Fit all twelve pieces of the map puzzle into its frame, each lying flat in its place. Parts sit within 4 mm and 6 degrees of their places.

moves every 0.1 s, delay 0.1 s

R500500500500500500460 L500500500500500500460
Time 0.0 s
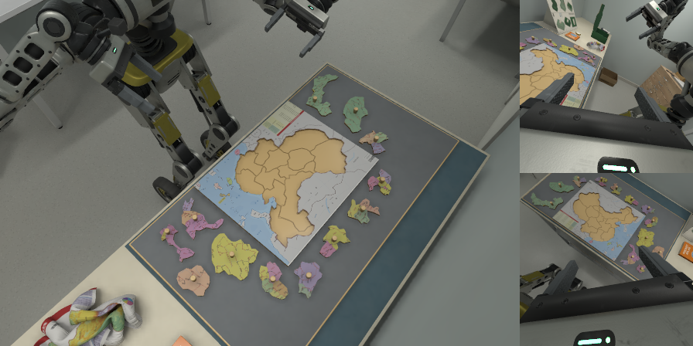C560 R442650387564575487506478403110e351652375 L514668449437521425422477559110e511697537

R500502498500501500460 L503502502501498499460
R501505494501503500460 L508504504502494498460
R502509490501505501460 L514506508503489497460
R502512486502507501465 L518509510504485495500
R502515483502509500500 L521511512505483495500
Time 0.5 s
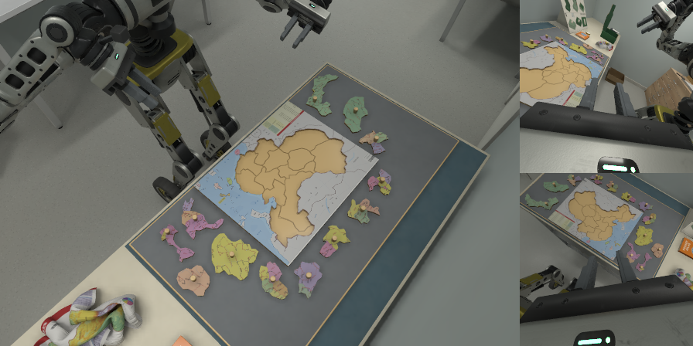C560 R442654383563576484500480402030e351654376 L520671452450527418414479546030e510697544

R502517481502510500500 L521511513505483495500
R503518481502510501500 L521511513505483496500
R503518481502510501500 L521511514506482496500
R502518482502511500500 L520511514507482496500
R501518483502511500500 L519511515507483497500e490497519
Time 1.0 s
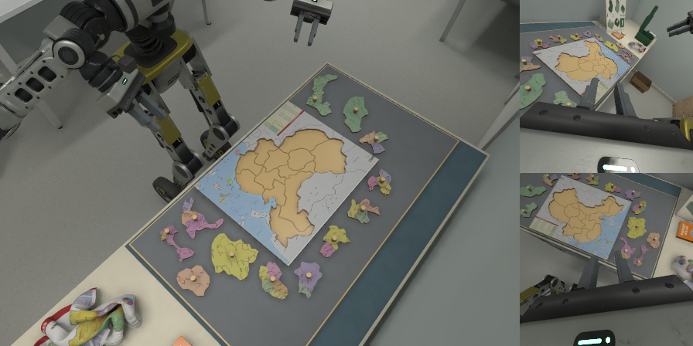C560 R443663373559577476481484403030e351659377 L531677460481539410402483513030e505695558

R501518484502511500500 L519511515507483497500
R501518484502510501500 L518511516507483497500
R501518485502510500500 L516511516507482498500
R500518487502511500500 L515511517507482499500
R500518489503511500500 L514511518507483499500
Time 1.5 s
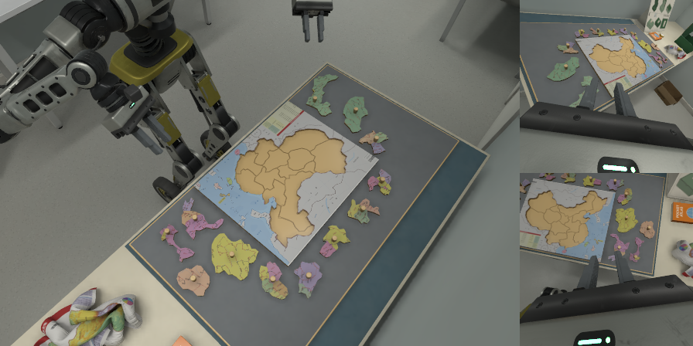C560 R444672365554579469465487407030e350661378 L539682467509550414402487483030e500693565

R499517490502511500500 L513511518507483500500
R498517491502510500500 L511512518508483501500
R498518492502510499500 L510511519508483501500
R498518493502511499500 L509511520508482501500
R497518495502511499500e498498501 L508511520508482502500e495502502
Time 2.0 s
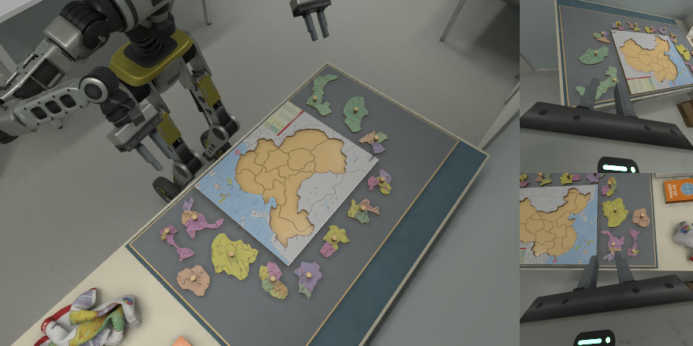C560 R443683360547580462445492417030e350663379 L546689478536562430415492448030e496691571

R497518496502510500500e499497500 L506511520507483502500
R497518496502510500500e499500500 L505511521507483503500
R496517497502511499500e500502501 L503512522507483504500
R495518499503511499500e499503502 L502511521507483504500
R495518500503510499500e499504502 L501512521507482504500
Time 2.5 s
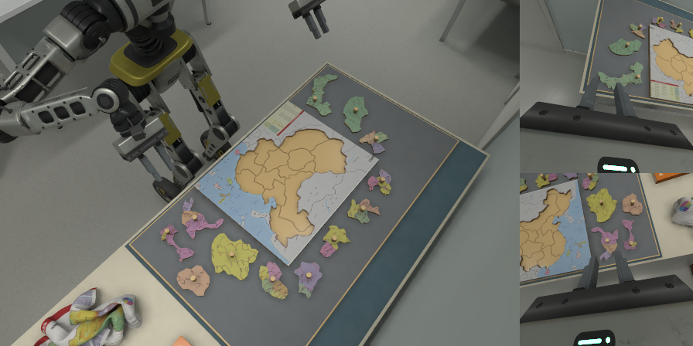C560 R441692358539581457430496429030e349663379 L548695490551572453436496424030e494691572

R496517499502510499500 L500511522506482504500
R496516500501509499500 L499511522505483505500
R497513501501508499500 L499511521505484506500
R497511501501506499500 L498509518504486505500
R498508500501505499500 L499507514503489504500e504494503
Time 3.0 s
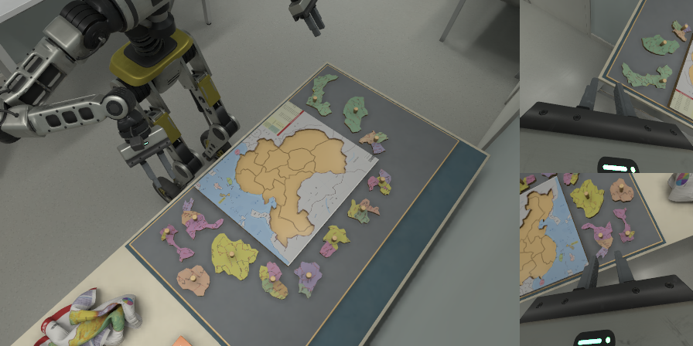C560 R439700358534582453420499440030e349665380 L548700501555580477462499407030e494692572

R498505500501503500500 L499504509502493503500e504493504
hold
hold
hold
B503500506
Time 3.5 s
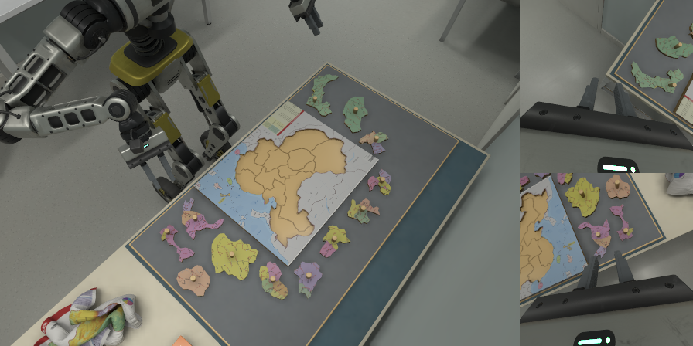C560 R439701358533582453418500443030e349665380 L548701503554582481468500405030e495690573

B512500520
L500501500 B524501537
R503501500 B534502552
L501501501 B539502561
B539502562
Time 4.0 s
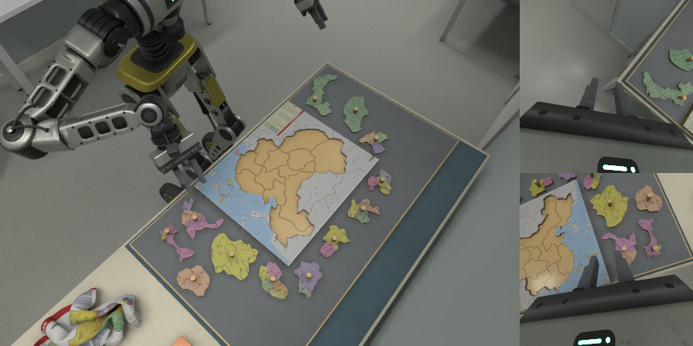C560 R469701356539582458427500431030e377665364 L555701515557582489482500402030e493690577

B534502555
B526501541
L499500500 B514500523
L499499499
R497499500 L499499499
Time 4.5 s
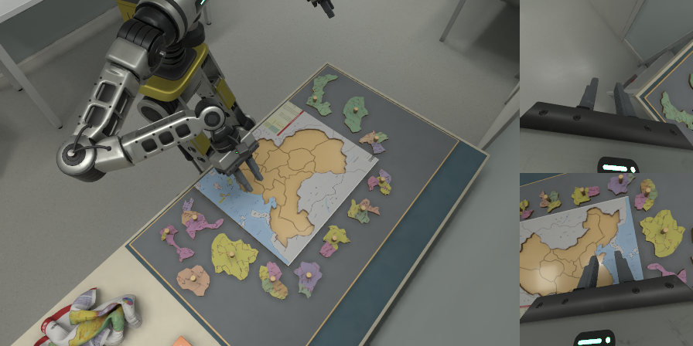C560 R495701357544582464437500423030e403665353 L560701526557582497495500400030e490690579

hold
hold
hold
hold
R493503494500499500500
R484506488
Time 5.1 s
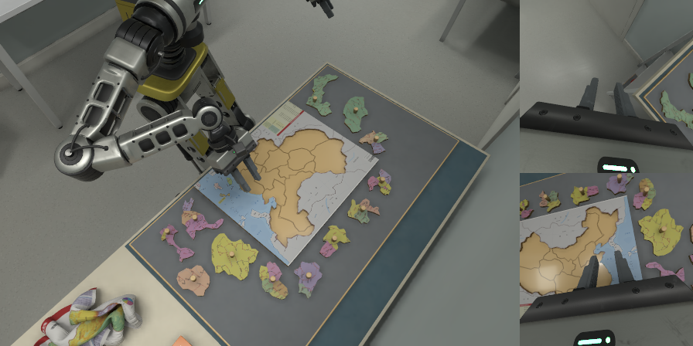C560 R494701357544582464437500422030e400667355 L560701526557582497494500400030e491690579

R474510482501498501500
R467512479501497501500
R461514480501497501500
R458514483500498501500
R457514489500498501500
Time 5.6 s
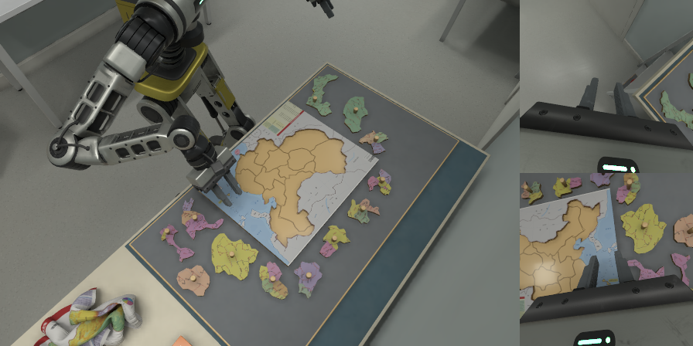C560 R480706349545583467440501420030e385679370 L560701526557582497494500400030e491690579

R456513495500497501500
R457512500500497501500e475509549
R461511503500498501500e486516550
R469509504501498501500e495518543
R478506503e500514531
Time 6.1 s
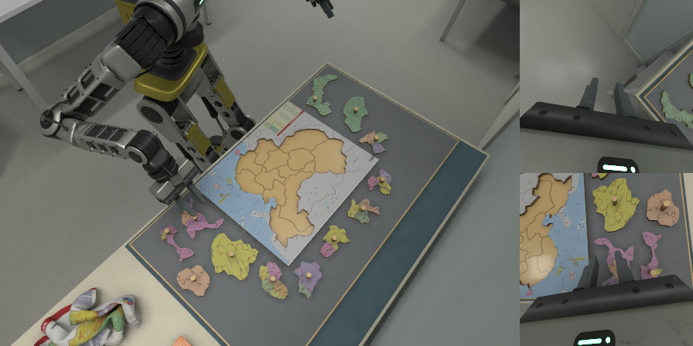C560 R455713346545584470444500417030e371687401 L560701526557582497494500400030e491690579

R488504502e501508516
hold
hold
hold
R506511496
